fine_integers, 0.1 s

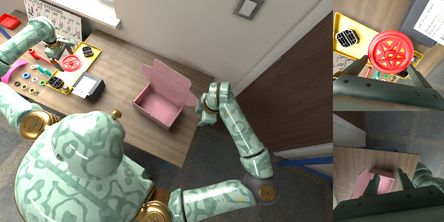R 497 -213 1008, -1 -1 -100, -88 -47 2, 50. L 417 540 897, 0 0 -100, -93 -37 0, 109. Base. Camera 191 -155 1641, 36 12 -93, 53 -84 10
49715,-21289,100769,26850,-16021,-83,4988,41691,53993,89700,-25950,17633,25,10903,0,0,0

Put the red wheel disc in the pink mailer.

49723,-21302,100770,26855,-16024,-83,4988,42416,48657,89762,-26631,16685,42,10627,1,-6,1
